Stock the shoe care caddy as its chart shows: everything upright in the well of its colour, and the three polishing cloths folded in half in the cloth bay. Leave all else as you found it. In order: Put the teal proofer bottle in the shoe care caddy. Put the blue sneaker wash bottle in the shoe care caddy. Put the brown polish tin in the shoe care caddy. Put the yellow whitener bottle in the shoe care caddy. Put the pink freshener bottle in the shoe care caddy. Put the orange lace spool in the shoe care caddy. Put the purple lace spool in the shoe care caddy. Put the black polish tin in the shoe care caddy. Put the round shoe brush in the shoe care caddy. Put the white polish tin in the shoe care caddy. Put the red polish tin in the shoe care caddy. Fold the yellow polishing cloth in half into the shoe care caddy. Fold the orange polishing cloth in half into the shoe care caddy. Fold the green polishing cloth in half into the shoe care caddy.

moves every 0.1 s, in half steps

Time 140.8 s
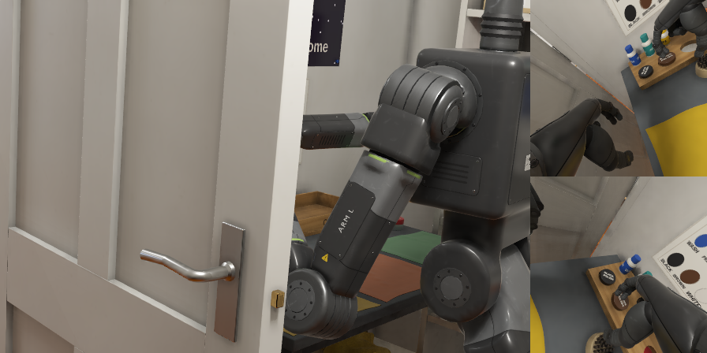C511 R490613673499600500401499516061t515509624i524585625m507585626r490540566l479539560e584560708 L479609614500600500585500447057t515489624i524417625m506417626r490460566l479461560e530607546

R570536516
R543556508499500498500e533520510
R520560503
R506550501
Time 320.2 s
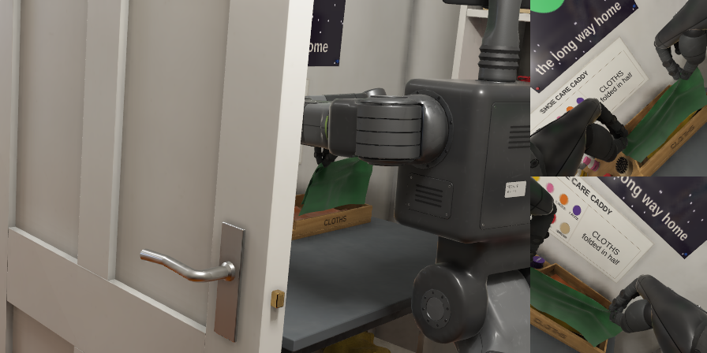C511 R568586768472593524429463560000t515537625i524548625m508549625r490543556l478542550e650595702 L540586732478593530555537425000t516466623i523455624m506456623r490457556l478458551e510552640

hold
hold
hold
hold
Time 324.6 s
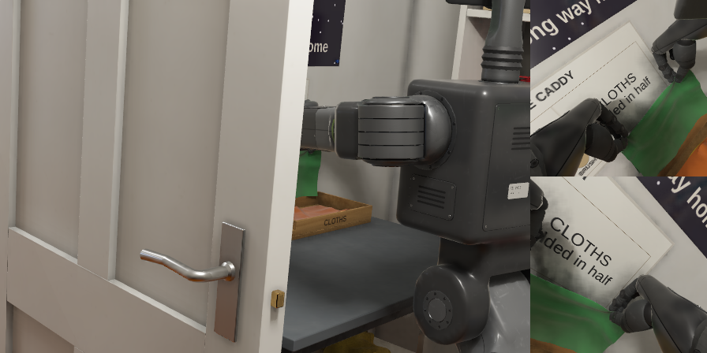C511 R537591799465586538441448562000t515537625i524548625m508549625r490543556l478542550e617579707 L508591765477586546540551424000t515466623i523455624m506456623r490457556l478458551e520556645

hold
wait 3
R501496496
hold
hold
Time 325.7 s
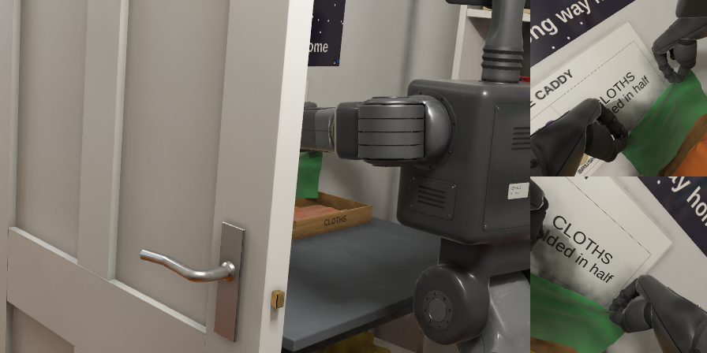C511 R538592798465586538441448562000t515537625i524548625m508549625r490543556l478542550e618581707 L509592764476586546540551424000t515466623i523455624m506456623r490457556l478458551e519557644

R509512490 L506512491
R509512488 L507512489
R511510488 L509512490
R511510486 L507508489
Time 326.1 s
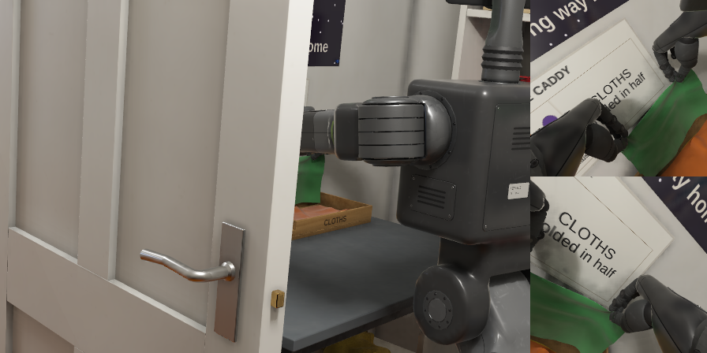C511 R540595797465586538441448562000t515537625i524548625m508549625r490543556l478542550e620584706 L510595763476586546540551424000t515466623i523455624m506456623r490457556l478458551e518559643

R511512488 L507508489
R509510490 L506510491
R506510493 L504512493
R501510496 L499512496
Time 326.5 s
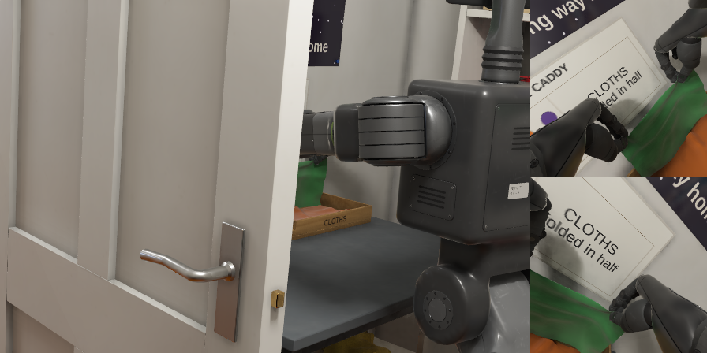C511 R542597795465586538441448562000t515537625i524548625m508549625r490543556l478542550e622587705 L511598762476586546540551424000t515466623i523455624m506456623r490457556l478458551e518560643

R499510498 L499510498
R497508497 L499506498
hold
hold
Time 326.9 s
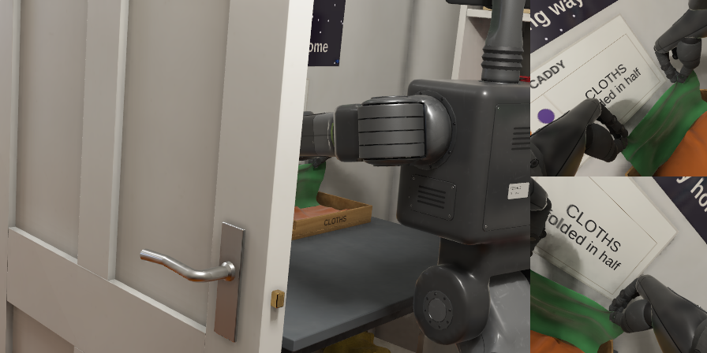C511 R541599796465586538441448562000t515537625i524548625m508549625r490543556l478542550e622587705 L511599762476586546540551424000t515466623i523455624m506456623r490457556l478458551e519561643

hold
hold
hold
hold
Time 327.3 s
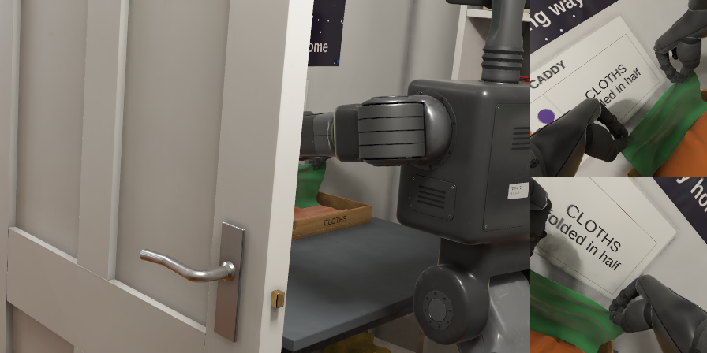C511 R541599796465586538441448562000t515537625i524548625m508549625r490543556l478542550e622587705 L511599762476586546540551424000t515466623i523455624m506456623r490457556l478458551e518561643

hold
hold
hold
R503494495 L501496494
R506492491 L506494491
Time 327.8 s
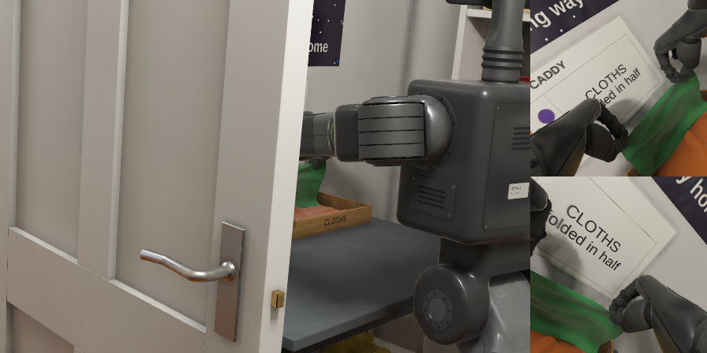C511 R542599795465586538441448562000t515537625i524548625m508549625r490543556l478542550e622587705 L511599762476586546540551424000t515466623i523455624m506456623r490457556l478458551e518561643

R511490488 L509492488
R511490486 L509490486e491492496
R514488485 L512488484
R516488483 L514486483
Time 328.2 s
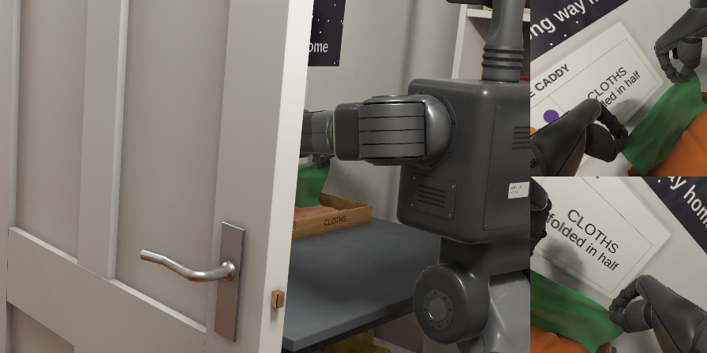C511 R544597793465586538441448562000t515537625i524548625m508549625r490543556l478542550e625589704 L514597760476586546540552424000t515466623i523455624m506456623r490457556l478458551e516560642

R519488480 L519490482
R521488478 L519490480
R522494476498500500500 L521494478498500500500
R522500476 L522500476498498500500
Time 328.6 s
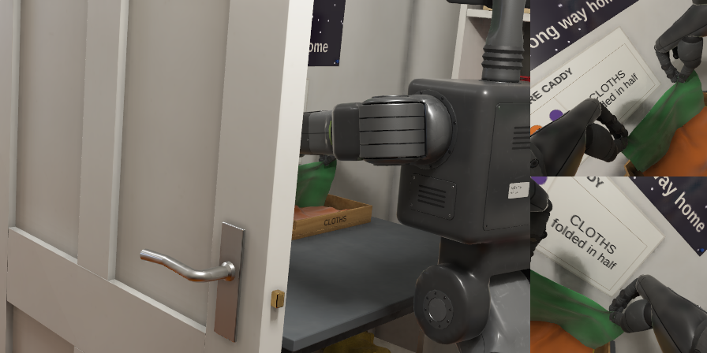C511 R548596789465586537441449563000t515537625i524548625m508549625r490543556l478542550e629592703 L518596756476586545540551424000t515466623i523455624m506456623r490457556l478458551e513560640

R522504476499500498500 L522504476
R521506478499500498500 L522508476498498500500
R519512482 L517512481
R513518487 L513518487
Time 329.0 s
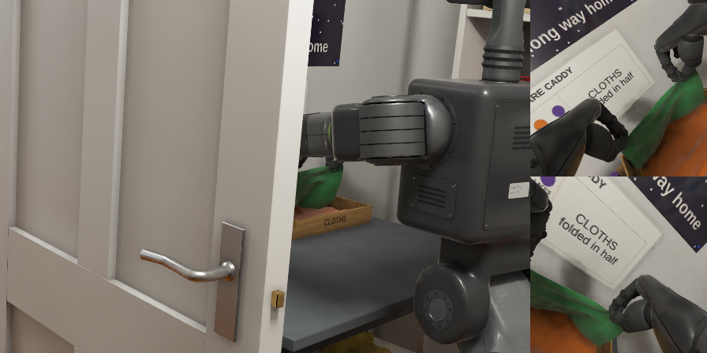C511 R552599786466587536441450563000t515537625i524548625m508549625r490543556l478542550e634596701 L521599753476586544541550424000t516466623i523455624m506456623r490457556l478458551e512562639

R506520491 L506522491e504506501
R503520497 L503522495
R501518496 L500516498
R499514496 L500514498
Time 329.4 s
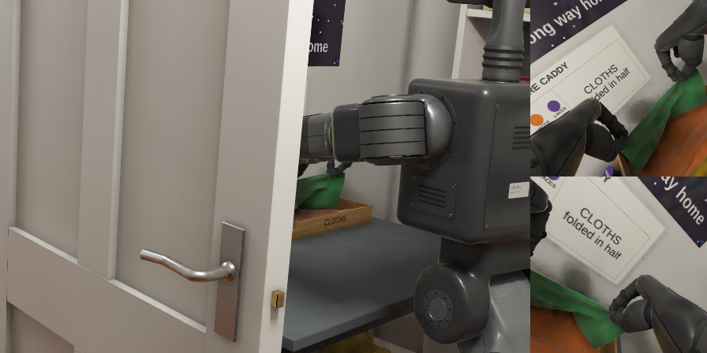C511 R553603785466587536441450563000t515537625i524548625m508549625r490543556l478542550e635598699 L522603752476587544541550424000t516466623i523455624m506456623r490457556l478458551e512563639

R499510496 L501510496
R500506498 L501506496
R500502498 L499502496
hold
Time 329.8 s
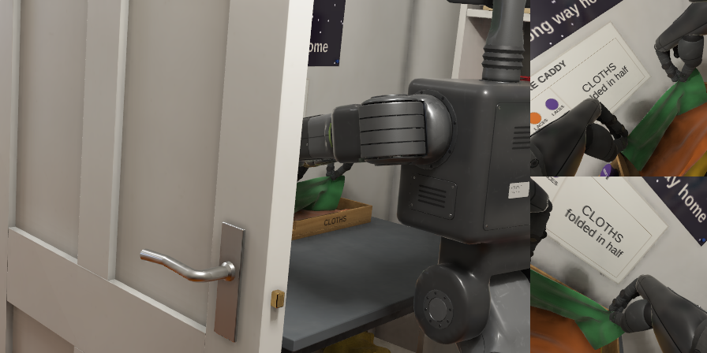C511 R553604785466587536441450563000t515537625i524548625m508549625r490543556l478542550e635598699 L522605752476586544541550424000t516466623i523455624m506456623r490457556l478458551e513564639

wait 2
R499494498 L499494498
R496490499500498500500 L498490500
R496484501502496500500 L496486501
R495482503502494500500 L493484503502500500500
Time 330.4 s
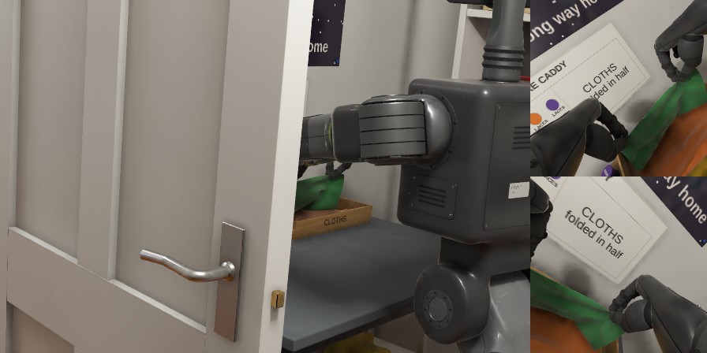C511 R552603786465587536440450562000t515537625i524548625m508549625r490543556l478542550e635597700 L522604753476587544541550424000t516466623i523455624m506456623r490457556l478458551e513564639

R493478504502494500500 L491480504
R491476504501494502500 L491476504
R490472506501492502500 L490474506502500500500
R490470506501492502500 L488472506504500501500
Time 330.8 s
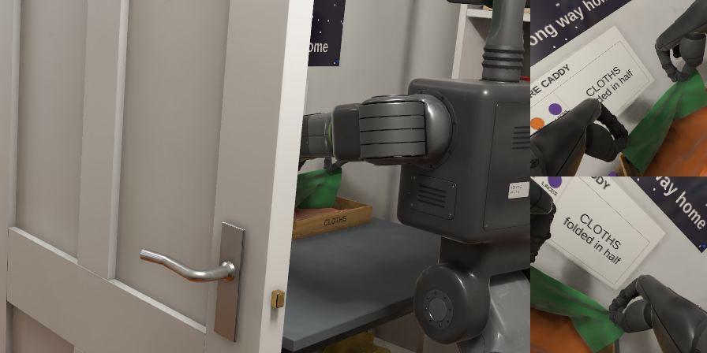C511 R551599787463586535438449559000t515537625i524548625m508549625r490543556l478542550e634594702 L520600754476586545541551424000t516466623i523455624m506456623r490457556l478458551e513562639

R488468509501490502500 L488470507
R485468511501490502500 L484468509503500503500
R482470514503488503500 L483470512
R480472516503486503500 L480474514503500503500
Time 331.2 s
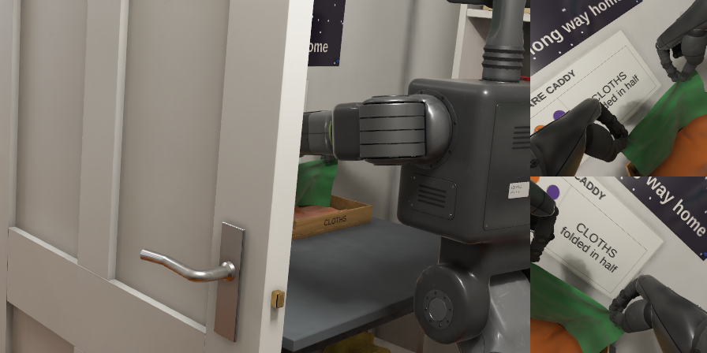C511 R548594790459585533435447554000t515537625i524548625m508549625r490543556l478542550e632589705 L517594757475585547540553425000t516466623i523455624m506456623r490457556l478458551e513560640

R477476517503486505500 L480478514504500501500
R477480519503486505500 L478480513504500501500
R477486517503488505500 L479484511504500501500
R480488516503488503500 L483488512504500501500
